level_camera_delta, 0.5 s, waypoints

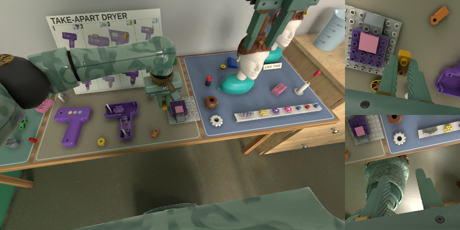R 188 194 313, 0 100 0, 99 0 17, 39. L -32 453 342, -1 100 0, -97 -1 -23, 15. Base. Head -9 57. Camera 545, 0 84 54, 100 0 0

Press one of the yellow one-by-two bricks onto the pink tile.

R500500500 L535515511500507500485 B500500500
